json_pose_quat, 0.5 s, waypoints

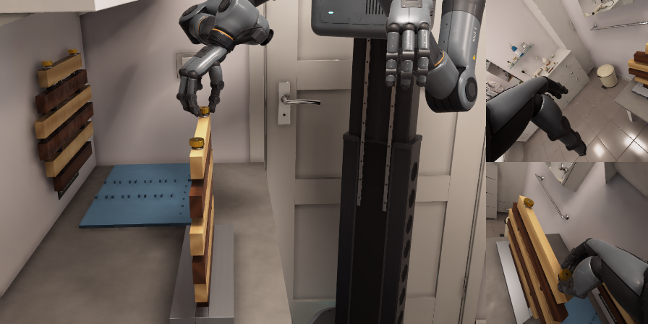R 509 -204 354, 0 0 -100, 93 -37 0, 24, tips 15 26 124, 25 67 125, 6 66 124, -13 41 60. L 509 217 464, 0 0 -100, -94 -33 0, 96, tips 17 13 122, 29 -106 123, 6 -107 125, -18 -107 121. Camera 1424 490 627, -79 -51 -33, -54 84 -2
{"right": {"position": [0.509, -0.204, 0.354], "rotation": [0.000, 0.829, 0.560, -0.001], "gripper": 0.024, "thumb": [0.015, 0.026, 0.124], "index": [0.025, 0.067, 0.125], "middle": [0.006, 0.066, 0.124], "ring": [-0.013, 0.041, 0.060]}, "left": {"position": [0.509, 0.217, 0.464], "rotation": [0.001, -0.816, 0.579, 0.001], "gripper": 0.096, "thumb": [0.017, 0.013, 0.122], "index": [0.029, -0.106, 0.123], "middle": [0.006, -0.107, 0.125], "ring": [-0.018, -0.107, 0.121]}}

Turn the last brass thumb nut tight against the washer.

{"right": {"position": [0.508, -0.205, 0.356], "rotation": [0.001, 0.499, 0.866, 0.001], "gripper": 0.006, "thumb": [0.016, 0.031, 0.124], "index": [0.024, 0.063, 0.125], "middle": [0.006, 0.064, 0.125], "ring": [-0.013, 0.041, 0.067]}, "left": {"position": [0.509, 0.216, 0.464], "rotation": [0.001, -0.816, 0.578, 0.001]}}
